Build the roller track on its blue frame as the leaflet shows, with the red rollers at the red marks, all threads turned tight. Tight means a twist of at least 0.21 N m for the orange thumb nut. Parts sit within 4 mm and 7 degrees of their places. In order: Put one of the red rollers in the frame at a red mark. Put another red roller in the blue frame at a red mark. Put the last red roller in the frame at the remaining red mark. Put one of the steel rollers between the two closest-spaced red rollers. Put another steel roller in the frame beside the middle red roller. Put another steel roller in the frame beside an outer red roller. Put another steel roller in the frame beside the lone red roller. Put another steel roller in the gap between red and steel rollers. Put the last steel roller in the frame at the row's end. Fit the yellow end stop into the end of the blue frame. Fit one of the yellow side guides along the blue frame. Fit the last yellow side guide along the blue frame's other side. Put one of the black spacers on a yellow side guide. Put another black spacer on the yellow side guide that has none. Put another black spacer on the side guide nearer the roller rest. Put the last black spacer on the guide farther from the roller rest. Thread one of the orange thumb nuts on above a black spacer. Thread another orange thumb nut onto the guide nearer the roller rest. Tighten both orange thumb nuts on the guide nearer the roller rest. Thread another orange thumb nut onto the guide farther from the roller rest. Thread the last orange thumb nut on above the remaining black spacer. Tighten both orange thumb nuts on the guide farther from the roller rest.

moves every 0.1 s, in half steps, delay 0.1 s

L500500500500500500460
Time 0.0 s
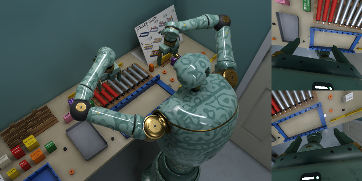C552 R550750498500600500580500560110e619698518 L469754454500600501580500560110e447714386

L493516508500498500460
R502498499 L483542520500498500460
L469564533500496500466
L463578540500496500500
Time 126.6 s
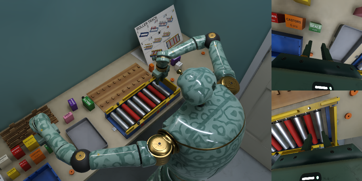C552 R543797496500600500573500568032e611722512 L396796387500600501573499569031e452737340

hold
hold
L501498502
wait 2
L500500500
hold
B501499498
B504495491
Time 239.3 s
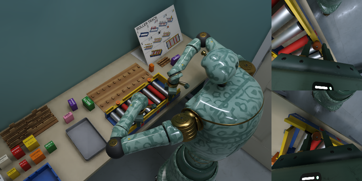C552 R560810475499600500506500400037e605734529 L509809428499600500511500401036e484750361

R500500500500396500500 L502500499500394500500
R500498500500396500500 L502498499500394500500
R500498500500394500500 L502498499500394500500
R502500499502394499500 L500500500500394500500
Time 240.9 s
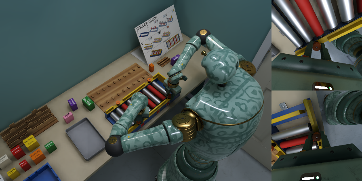C552 R560810475500600500557500418027e603729528 L509809429499600500600501491026e483748361

R496500500498608501500 L499500498500608500500
R496500500498610501500 L497500499500606500500
R497500502498608501500 L497500499500606500500
R497500502498608501500 L497500499498608501500
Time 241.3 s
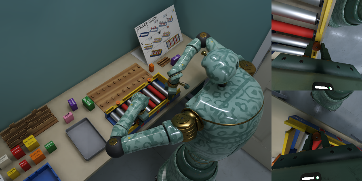C552 R560810475500600500470500405027e606738529 L510809428500600501553501415026e483750361

R497500502500608500500 L497500499498606501500
R497500502498610501500 L497500499500606500500
R497500502498610501500 L497500502500606500500
R497500502500610500500 L497500502500608500500
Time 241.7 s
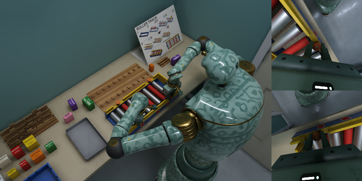C552 R560810475500600500415500447027e607744529 L510809428500600500486500401026e484751361

R497500502500608500500 L497500502500606500500
R497500502498608501500 L498500501500606500500
R497500502498608501500 L498500501500606500500
R498500501498608501500 L498500501500606500500
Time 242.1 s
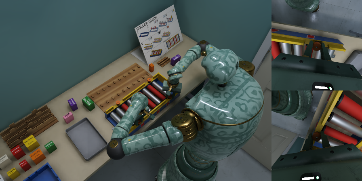C552 R560810475500600500406500535027e609755528 L509809428499600500412500452025e484753360

R498500501500594500510 L499500503500606500500
R498500501500518500500 L499500503500606500500
R498500501500438500500 L499500503499592498511
R501500502500402500500 L499500503500518500500
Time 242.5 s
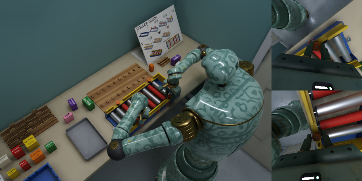C552 R559810475500600500424500565037e609756528 L509809428499600500404499529025e485755360

R501500502500394500500 L499500503500436500500
R502498499501394502500 L502500499502400499500
R502498499501394502500 L502498499501394502500
R502498499500394500500 L502498499501392502500
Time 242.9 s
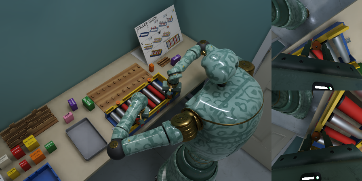C552 R560810476499600500400499501037e608750529 L509809429500600500400500495036e485754360

R500498500502394499500 L500500500500392500500
R500498500502392499500 L499500498500392500500
R500500500500394500500 L501498497500394500500
R500500500500394500500 L502498499501394502500
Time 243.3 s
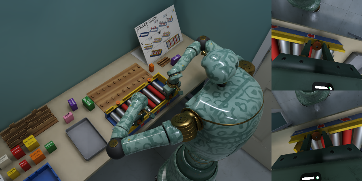C552 R560810476500600500439500421037e606740529 L509809428500600500444500417036e484751360

R502498499500394500500 L501500502501394502500
R502498499500394500500 L500498500500394500500
R500498500501394502500 L502498499500394500500
R500500500501394502500 L500498500500394500500
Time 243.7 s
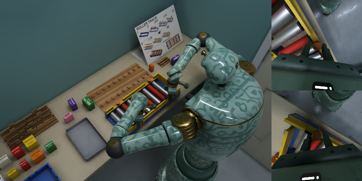C552 R560810475500600500505500400037e605734529 L509809428500600500511500401036e484750361

R502500499502394499500 L500500500500394500500
R502498499502394499500 L500500500500394500500
R500498500500394500500 L502500499501392502500
R500498500500394500500 L502498499501392502500
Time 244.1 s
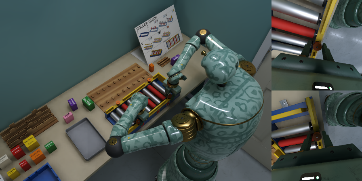C552 R560810475499600500576501435037e602727527 L509809428500600500580500440036e483749361

R502500499500402500500 L502498499500400500500
R502500499500440500500 L500500500500440500500
R500498500500478500500 L500500500500480500500
hold
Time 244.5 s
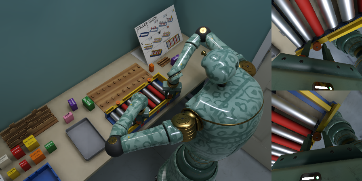C552 R560810475499600500600501497037e601722526 L509809428499600500600501504036e483747361

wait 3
L502498499
hold
hold
L502500499
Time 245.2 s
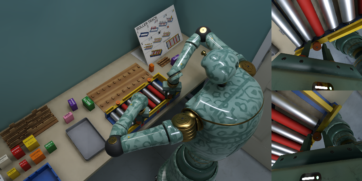C552 R560810475499600499600501498037e601722526 L509809428499600500600501504036e483747361

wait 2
R502500499500546500485 L500498500500546500485
R502500499500592500479 L500498500499592498479
R500500500500606500500 L502500499499608498500
R497500499498606501500 L502500499500608500500
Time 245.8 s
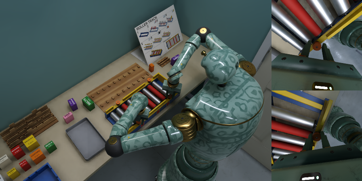C552 R560810475500600500593500464026e602725526 L509809428500600500595500470036e483748361

R497500499498608501500 L500500500500610500500
R497500499500608500500 L500500500500606500500
R498500501500608500500 L500500500500586500500
R498500501500604500500 L500500500500566500500
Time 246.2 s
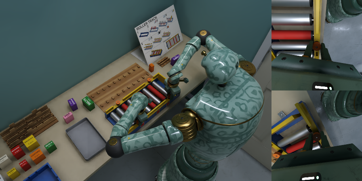C552 R560810475500600500538500407025e604731528 L509809428500600500543500410026e483750361

R498500501498584501500 L500500500500556500500
R497500502498564501500 L500500500500554500500
R497500502500556500500 L500500500500554500500
R497500502500554500500 L500500500500554500500
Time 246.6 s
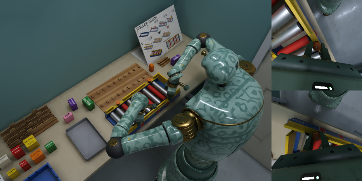C552 R560810475500600500474500403025e605737529 L509809428499600500498500400026e484751361

R497500502498554501500 L500500500500554500500
R497500502498554501500 L500500500500554500500
R497500502499552503500 L500500500499554498500
R498500501501550502500 L500500500499552498500
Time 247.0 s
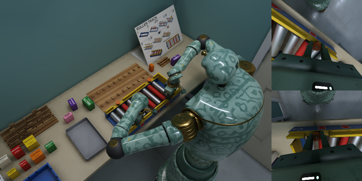C552 R560810475500600500437500422026e606741529 L509809428499600500457500410026e484752360

R498500501500538500500 L500500500500538500500
R498500501500526500500 L500500500500524500500
R498500501500522500500 L500500500500520500500
R500500500500498500500 L500500500500498500500
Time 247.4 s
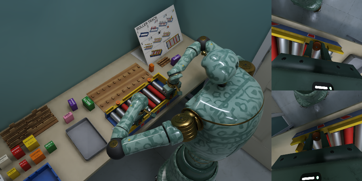C552 R560810475500600500418500443025e607743529 L509809428500600500432500426026e484752360

hold
hold
hold
hold
L500500500500520500500
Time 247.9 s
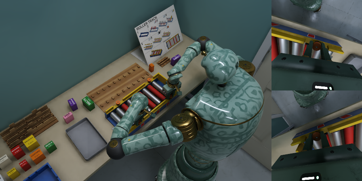C552 R560810475500600500418500443025e607743529 L509809428500600500433500426026e484752360

L500500500500542500500
L500500500500550500500
L500500500500548500500
L500500500500548500500
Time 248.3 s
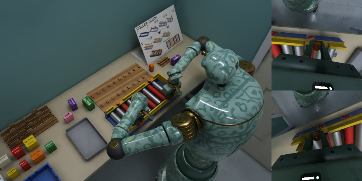C552 R560810475500600500418500443025e607743529 L509809428499600500417500445026e484753360

L500500500500550500500
L500500500500550500500
L500500500500548500500
L502500499500548500500
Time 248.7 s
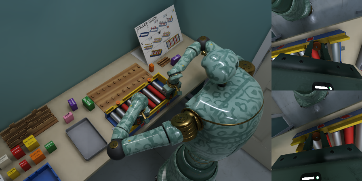C552 R560810475500600500418500443025e607743529 L509809428499600500402499479025e485754360

L502500499500548500500
L502500499499536498500
L500500500499524498500
R500500500500500500500 L500500500500496500500
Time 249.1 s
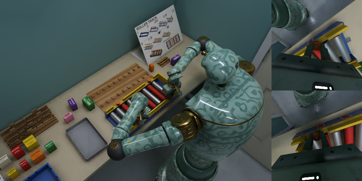C552 R560810475500600500418500443025e607743529 L509809428499600500401499510025e485754360

hold
hold
hold
hold
R500500500500510500500 L500500500500508500500
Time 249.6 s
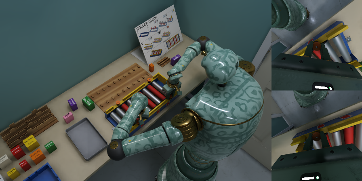C552 R560810475500600500418500443025e607743529 L509809428500600500400500509025e485754360

R500500500500520500500 L500500500500518500500
R500500500500524500500 L500500500500524500500
R500500500500524500500 L500500500500524500500
R500500500500516500500 L500500500500516500500
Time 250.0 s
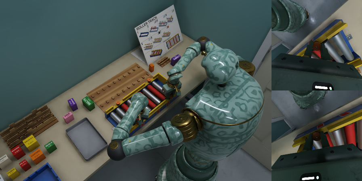C552 R560810475500600500413500451025e607744529 L509809428500600500402500519025e485754360

hold
hold
hold
hold
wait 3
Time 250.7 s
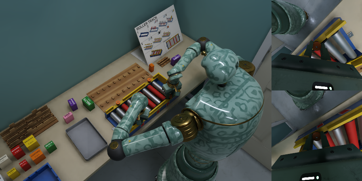C552 R560810475500600500410500457025e607745529 L509809428500600500403500525025e485755360

R500500500500502500513 L500500500500502500513
hold
L502498499500502500500
L502498499
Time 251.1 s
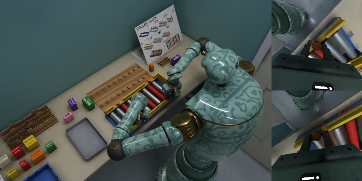C552 R560810475500600500410500457038e607745529 L509809428500600500403500525038e485755360

R502486499 L502486499
R502460499 L500464500
R506434494 L500438500
R514418485 L500422500
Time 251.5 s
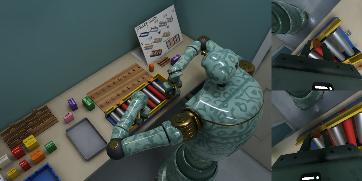C552 R560802475500600500409500458038e607740530 L509801428500600500403499526038e484751360

R524412474 L502414499
R534418467 L502414499
R534430467500500500532 L500424500500500500532
R528446472 L500442500
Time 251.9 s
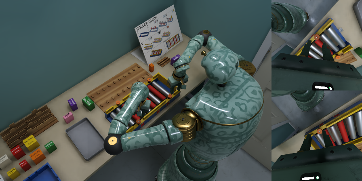C552 R566784469499600500409499458043e606731529 L509783428499600501403499526055e482741362

R517466481 L500464500
R507488492 L501484502
hold
L502500499
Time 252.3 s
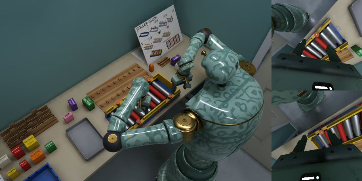C552 R568780466499600500409499458070e605728529 L509778428499600501403499526070e481738363

hold
hold
L500500500
hold
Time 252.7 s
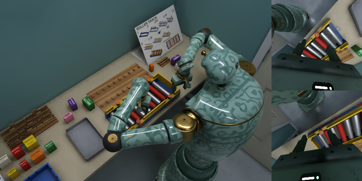C552 R568780466500600500409500458070e605728529 L510778428499600501403499526070e481738363

hold
hold
hold
hold
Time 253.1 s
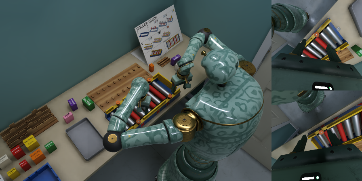C552 R568780466500600500409500458070e605728529 L509778428499600501403499526070e481738363

hold
hold
hold
hold
